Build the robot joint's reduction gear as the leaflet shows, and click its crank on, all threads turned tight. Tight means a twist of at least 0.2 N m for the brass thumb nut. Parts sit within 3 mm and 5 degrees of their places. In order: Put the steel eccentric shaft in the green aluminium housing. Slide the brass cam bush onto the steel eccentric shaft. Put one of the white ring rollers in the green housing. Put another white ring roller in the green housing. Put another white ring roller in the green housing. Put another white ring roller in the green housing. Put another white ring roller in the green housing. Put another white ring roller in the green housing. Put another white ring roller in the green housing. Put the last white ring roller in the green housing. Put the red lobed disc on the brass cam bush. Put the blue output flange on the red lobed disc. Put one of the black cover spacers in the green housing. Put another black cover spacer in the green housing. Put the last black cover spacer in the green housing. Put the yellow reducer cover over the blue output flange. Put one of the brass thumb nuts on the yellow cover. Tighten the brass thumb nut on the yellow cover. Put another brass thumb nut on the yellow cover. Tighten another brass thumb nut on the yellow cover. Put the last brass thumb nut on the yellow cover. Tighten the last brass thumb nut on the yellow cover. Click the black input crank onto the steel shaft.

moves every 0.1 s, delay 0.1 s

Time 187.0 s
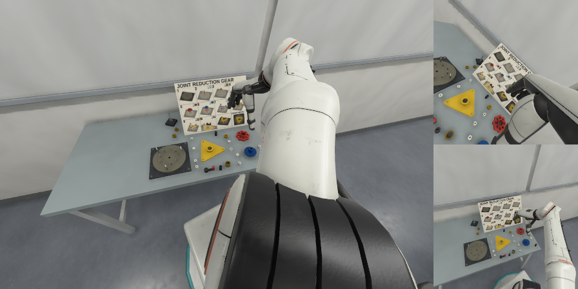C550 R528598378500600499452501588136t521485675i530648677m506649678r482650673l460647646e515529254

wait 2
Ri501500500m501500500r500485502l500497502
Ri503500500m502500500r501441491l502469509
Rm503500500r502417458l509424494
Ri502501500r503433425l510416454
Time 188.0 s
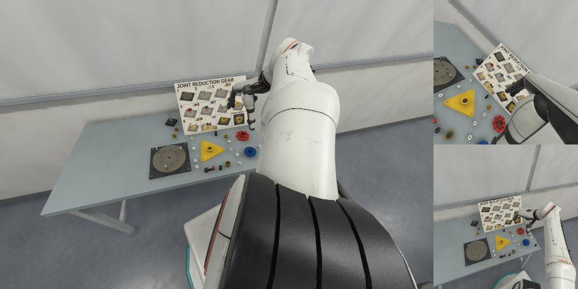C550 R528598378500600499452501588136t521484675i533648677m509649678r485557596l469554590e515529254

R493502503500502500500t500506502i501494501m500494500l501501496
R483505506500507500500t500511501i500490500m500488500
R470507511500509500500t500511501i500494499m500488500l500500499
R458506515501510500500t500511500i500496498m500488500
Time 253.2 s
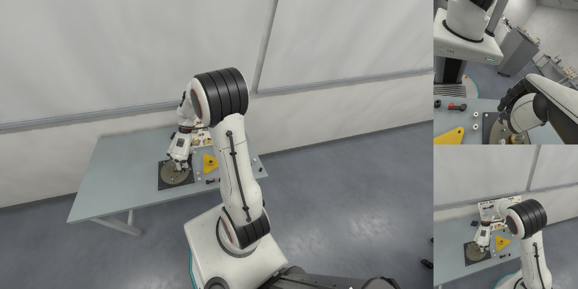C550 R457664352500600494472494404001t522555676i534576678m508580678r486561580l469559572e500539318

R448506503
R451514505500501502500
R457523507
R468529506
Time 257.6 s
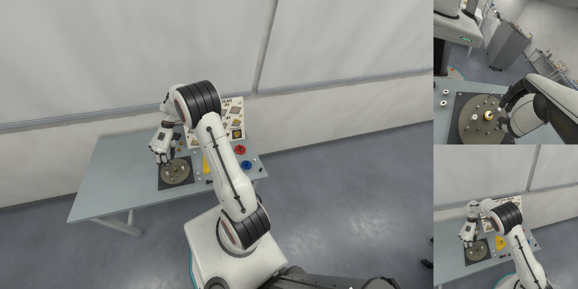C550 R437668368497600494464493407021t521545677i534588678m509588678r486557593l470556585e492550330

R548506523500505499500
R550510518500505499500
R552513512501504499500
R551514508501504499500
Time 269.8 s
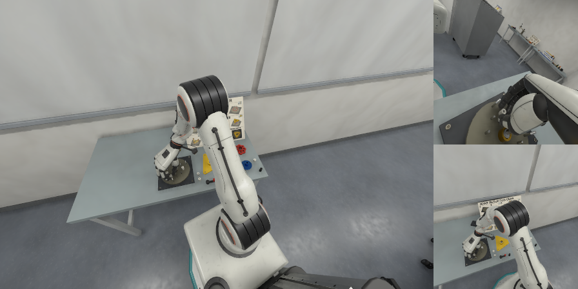C550 R436686351495600494428493431015t521549677i534587678m509584677r486560581l469558574e494545325

Rm500501501r500499504l500499505
R501493500500501500500t500499500m500499500r500500503l500500504
R501483500500503500500l500500502
R507473503500507500500r500500503l501500502
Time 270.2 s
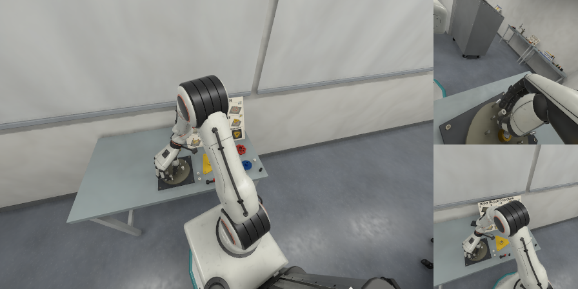C550 R436686351496600494427493432019t521547677i534587678m509587678r486558588l469556581e495545324

R516469509500512500500r500500503l501500502
R527471515500514500500l501500502
R538479516500513500500r500499502
R545489513500511500500r500499502l500499501
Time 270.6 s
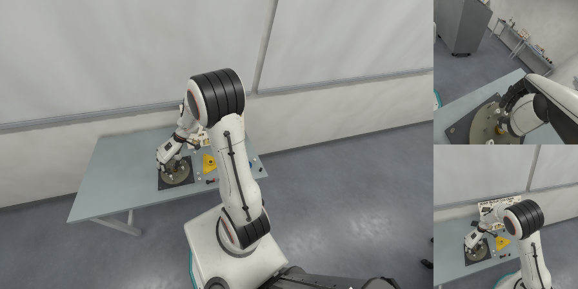C550 R442674355495600496417493444019t521546677i534587678m509587678r486558592l470556583e503537317

R549497506500508499500
R551502499500505499500
R551505494501503499500
R551507493500502498500
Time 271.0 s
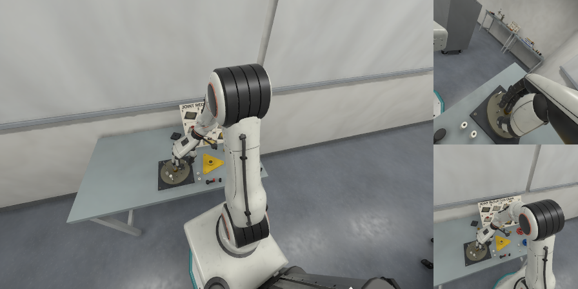C550 R465671358493600497410492456019t521546677i534587678m509587678r486557594l469555584e515533311

R550507493500501498500
R551507494500501498500
R551508494500501498500
R551508495
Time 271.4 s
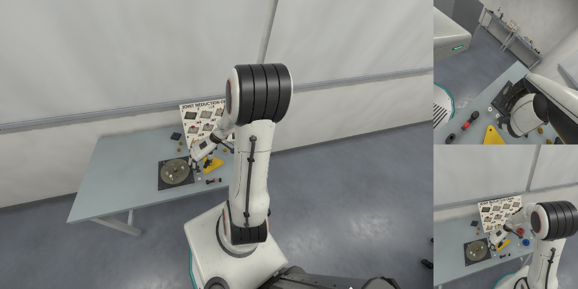C550 R486674356493600497409492459019t521546677i534587678m509587678r486557594l469555584e523532311

R550508496500500498500
R551508497
R551509498499500498500
R550509499
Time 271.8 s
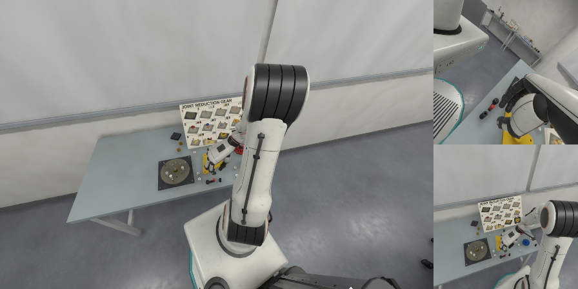C550 R508677355492600498409492460019t521546677i534587678m509587678r486557594l469555584e531534313

R549509500
R543509500500500498500
R535509501
R524507501
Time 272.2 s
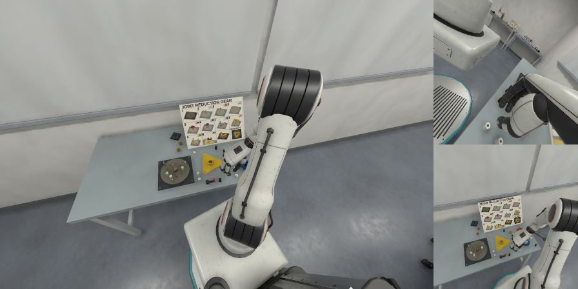C550 R527681355492600497408492461019t521546677i534587678m509587678r486557594l469555584e539537317

R510503500
hold
R500500500
hold
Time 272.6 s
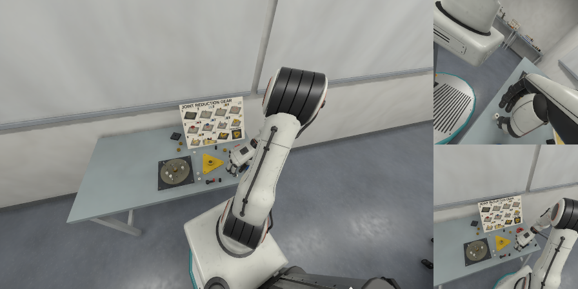C550 R531682355493600497408492461019t521546677i534587678m509587678r486557594l469555584e540538318

R500503499500500499500
R500510498
R500515497500500499500
R500514497
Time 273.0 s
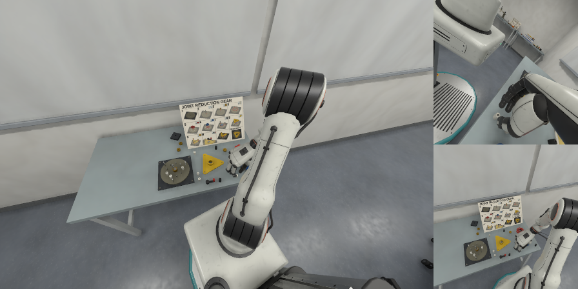C550 R532685355494600497408494461019t521546677i534587678m509587678r486557594l469555584e540538319

R500511498
R500510499
R500507500
hold
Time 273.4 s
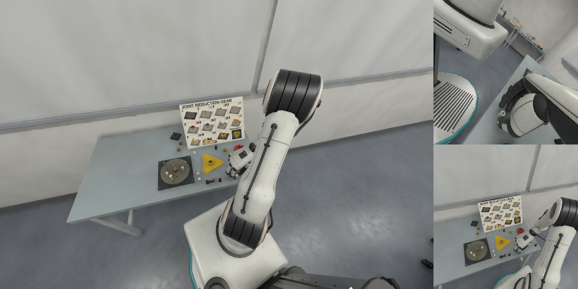C550 R532691354495600497408494461019t521546677i534587678m509587678r486557594l469555584e542541323

hold
hold
R499500499
Rt500503500i500497500m500498500
Rt500505500i500495500m500496500
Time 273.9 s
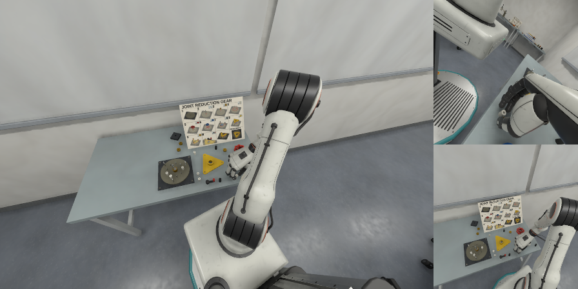C550 R532691354495600497408494461019t521546677i534587678m509587678r486557594l469555584e542541323

Rt500505500i500495500m500496500
Rt500505500i500495500m500495500
Rt500505500i500495500m500495500
Rt500502500i500494500m500495500
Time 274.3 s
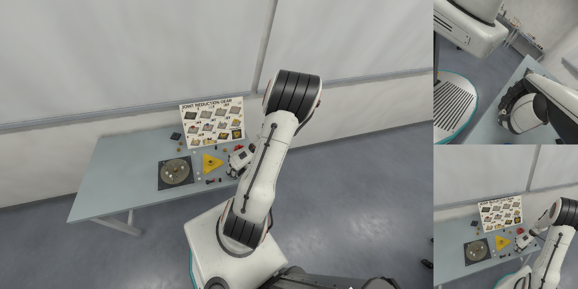C550 R532691354495600497408494461008t521552677i534581678m509582678r486557594l469555584e542541323

Rt500502499i499499499m500499499
Rt501506498i499499499m500498499r500500498l501500499
Rt501511496i499498498m499497498r500500496l501501496
Rt501511496i499496498r500500496
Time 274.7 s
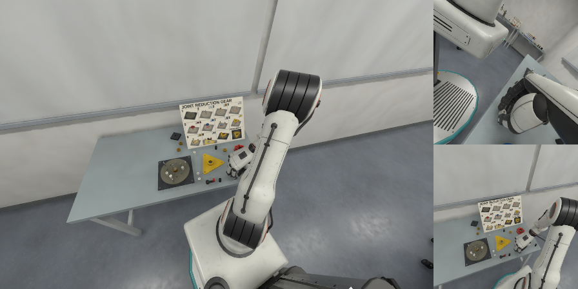C550 R532691354495600497408494461006t522553677i534579678m509581678r486557593l470555584e542541323

R500498500t500509497i499495498m500495498r500500496l501501496
R497491500500502500500m500495498r500500496l501501497
R492483501500505500500i499495499r499500496l501501497
R479479503500509500500r499501496l500501497
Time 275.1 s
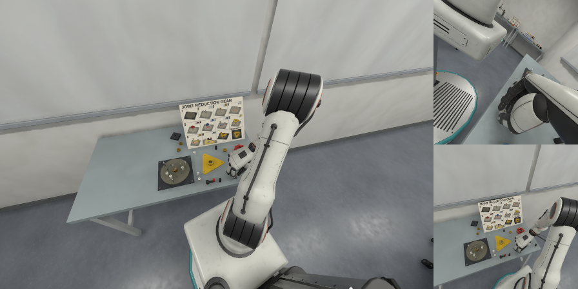C550 R531689354495600497407494463003t522555676i534579678m509580678r486557587l470557578e541540322

R466479506500511500500r500501496l500501497
R458481508500511500500
R454483509500512501500r500501497l500501497
R453484509500511502500
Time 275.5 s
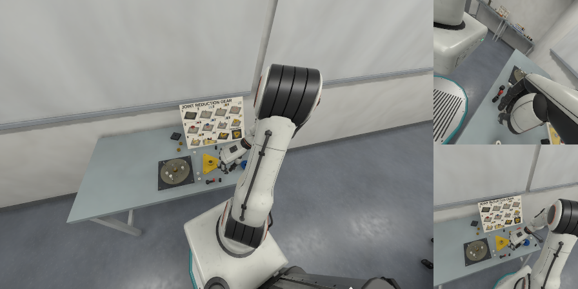C550 R513679358496600498402496480003t522555676i534579678m509580678r486558582l470558574e532533312

R453485509500510502500t499508498r499502498l500501498
R452487509501511502500
R451489509501511502500
R450490509501511502500r500502499
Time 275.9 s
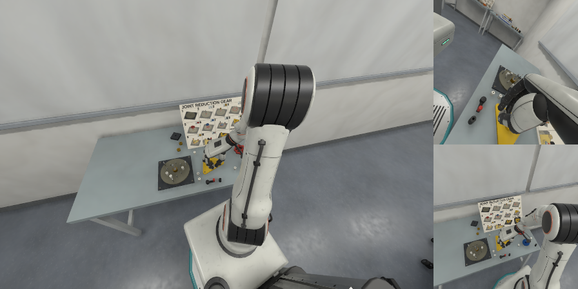C550 R495674361496600498400496494003t522555676i534578678m509580678r486560580l469559573e526531307

R451491510501511502500
R451493509501511503500
R450495509501510503500
R451498509501511502500
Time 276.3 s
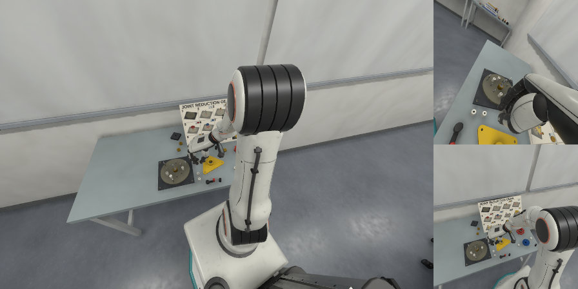C550 R474671366495600499401496510003t522555676i534578678m509580678r486561580l469559572e520529302

R451501510501512502500
R454506509501512502500
R458512508501512502500
R471519506502511502500
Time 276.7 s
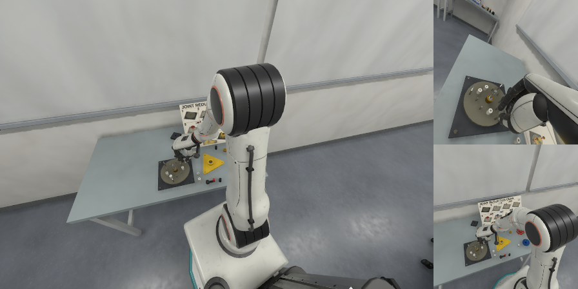C550 R451674370496600500404496529003t521555676i534578678m509580678r486561580l469559572e512531305

R483522504502509502500
R494515501501505502500
hold
hold
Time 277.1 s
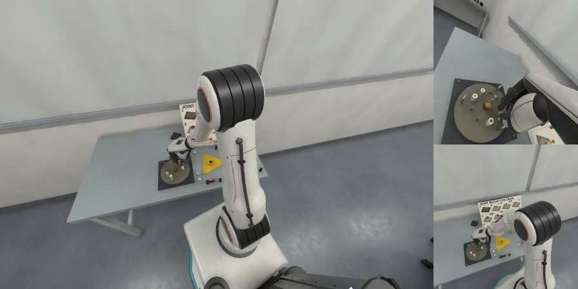C550 R446681371494600501407495537003t521555676i534578678m509580678r486561580l469559572e508533310

R501499500501500501500
hold
hold
hold
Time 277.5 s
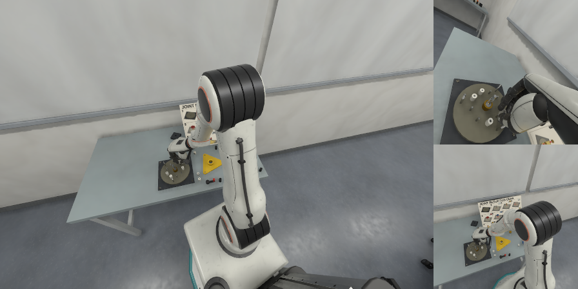C550 R446680371494600502407493537003t521555676i534578678m509580678r486561580l469559572e508533310

hold
R501501498
R501504498t498508498
R501506498
R500506499
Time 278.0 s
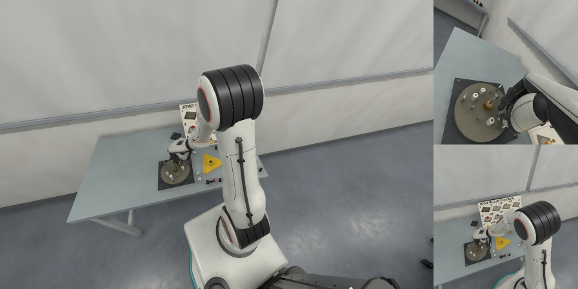C550 R447682371494600502407494537003t521554677i534578678m509580678r486561580l469559572e508533310

hold
hold
R501500500
hold
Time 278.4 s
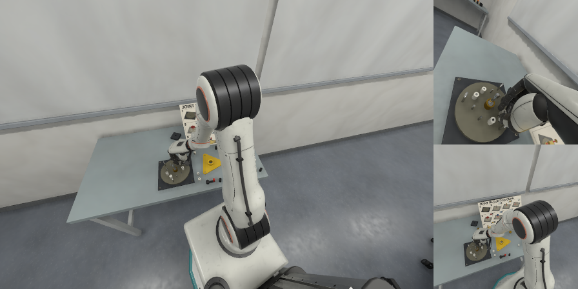C550 R446683371494600502407493537003t520554677i534578678m509580678r486561580l469559572e507534312

hold
R501506499
R501512499
R501509500
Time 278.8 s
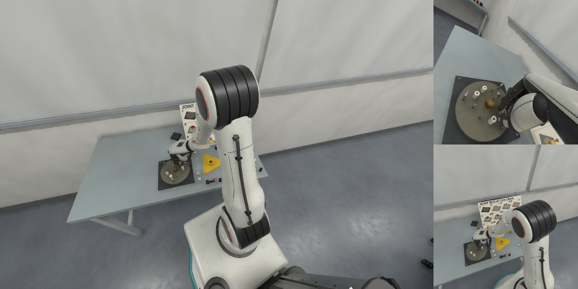C550 R447685371494600502407494537003t520554677i534578678m509580678r486561580l469559572e507535313

R501502500
hold
hold
hold
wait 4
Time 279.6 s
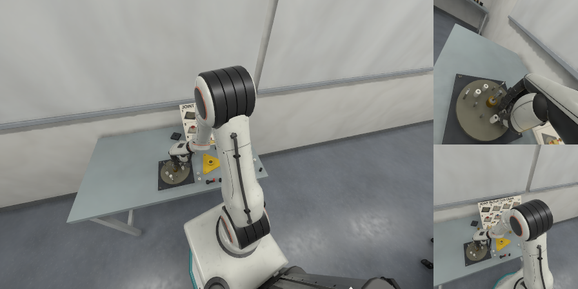C550 R447687371494600502407493537003t520555677i534578678m509580678r486561580l469559572e506536315

Rt500504499i499498500m500497499
Rt499500500i500499500m500499500
R501500500t500499500i500501500m500501500
Rt500498500i500502500m500502500
Rt500498500i500503500m500503500
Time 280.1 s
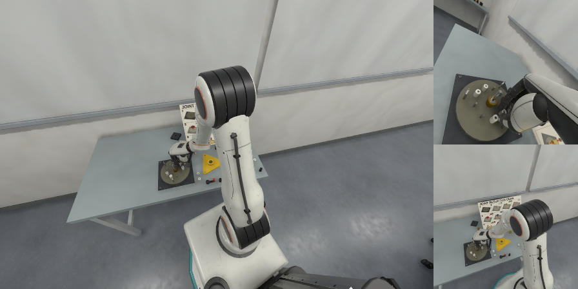C550 R447687371494600502407493537006t521553677i534579678m509581678r486561580l469559572e506536315

Rt500497500i500503500m500503500
R500499500t499496500i500504500m500503500
Rt499496500i500502500m500501500
hold
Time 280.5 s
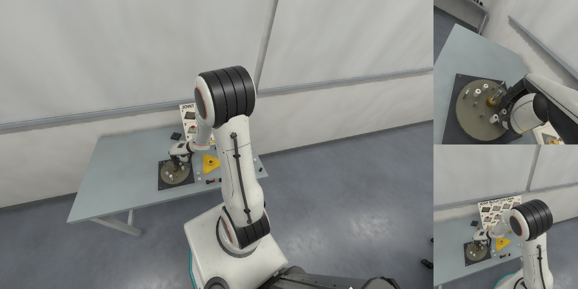C550 R447687371494600502407493537012t521550677i534583678m509585678r486561580l469559572e506536315

hold
R502493499t500499499
R502481499
R511472496500501500500
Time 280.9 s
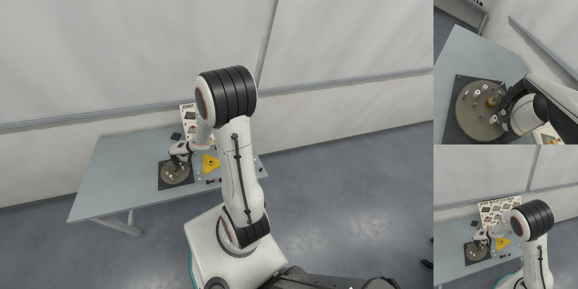C550 R447683371493600502407493537016t521548676i534584678m509585678r486561580l469559572e507534312

R527470491500502499500t499500500r501500500l499500500
R541475489500503499500
R549485489t500500501r500497504l501497503
R553494491499502500500t501501501r499496505l501498504
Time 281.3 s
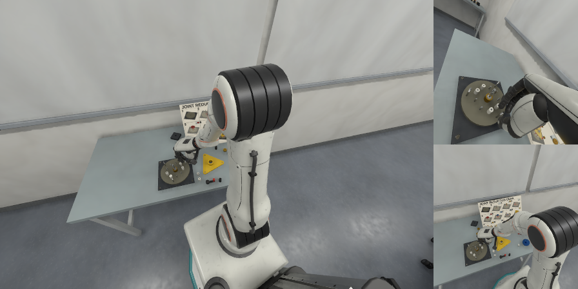C550 R462673367494600503409493540016t520547676i534584678m509585678r487560581l468558573e517528298

R555500494499502499500t501501500i500501500r499498509l501498508
R555504496r500499507l501500505
R555507498499501498500r500500506l501500502
R555510500l500500502
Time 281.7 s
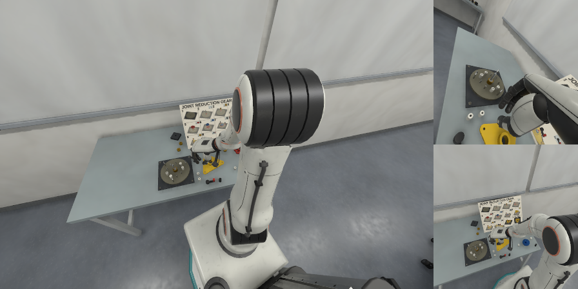C550 R482673366493600503410492542015t521548676i534585678m509585678r486557590l469557580e522527294

R554512502499501498500r500500503
R554513503l500500502
R554513504499501498500l501500502
R553512504
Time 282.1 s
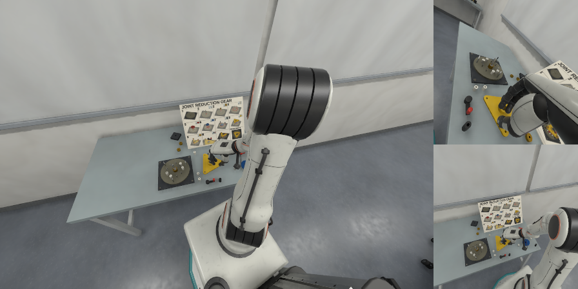C550 R506678367492600503410492543015t521548676i534585678m509585678r486557593l469557582e528529300

R552511504l501499502
R547509503499501498500
R539506500
R526504498
